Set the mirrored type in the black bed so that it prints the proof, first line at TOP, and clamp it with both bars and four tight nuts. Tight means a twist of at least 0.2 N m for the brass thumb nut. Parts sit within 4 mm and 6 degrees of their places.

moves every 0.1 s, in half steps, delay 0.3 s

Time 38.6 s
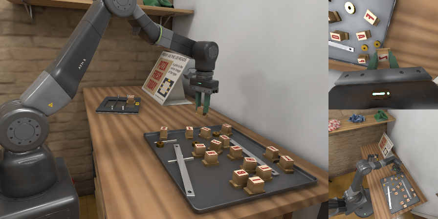C517 R537565474503600500427502568029e461469433

R414498572500472498500
R414498570500472500500
R414498570500470500500
R413500568500470498500
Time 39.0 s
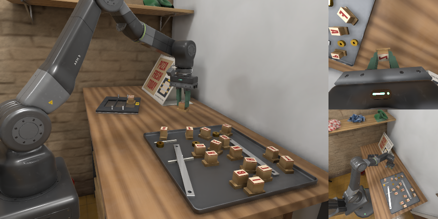C517 R521565488505600500416504554029e451466437

R413498568500472498500
R414498570500472498500
R416498571498472499500
R416500569498472499500
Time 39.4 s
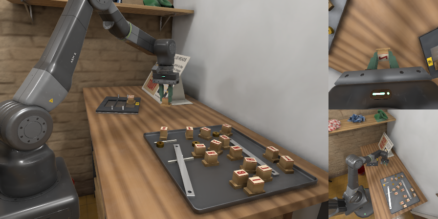C517 R500565505506600500406506532029e442466443

R413500568500472498500
R413498568500472498500
R416496569498474500500
R418502569498478500500
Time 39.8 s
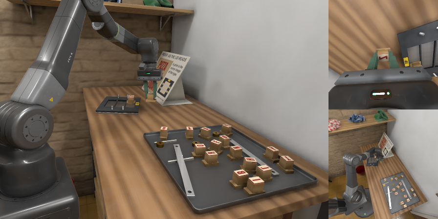C517 R484565519508600500401508514029e433467449

R426520559500486500500
R439536545502492500500
R465546525
R487542507
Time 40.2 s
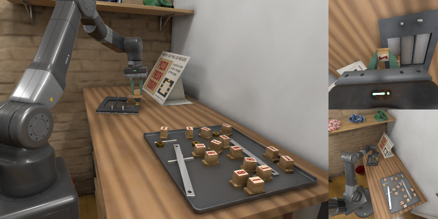C517 R465567535509600499400509496029e426472457

R500524498
hold
hold
R500498498
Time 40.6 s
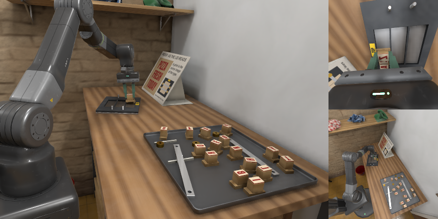C517 R460575539509600500401509494029e424475462

hold
hold
hold
R501498496
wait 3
